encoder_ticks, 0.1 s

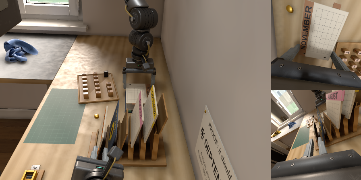R joints 55 47 -107 94 -5 35 -124, 404 -122 107, -9 95 -28, 97 1 -26, 16. L joints 83 35 -122 89 -54 -6 56, 508 306 55, 0 0 -100, -100 -3 0, 104. Torso joints 812. Base. Camera 484 -581 602, 1 84 -54, 100 1 4
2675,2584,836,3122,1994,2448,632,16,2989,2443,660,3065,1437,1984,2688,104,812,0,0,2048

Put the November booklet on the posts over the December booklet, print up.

2675,2582,837,3122,1994,2446,633,16,2989,2446,660,3065,1438,1984,2685,90,812,0,0,2048
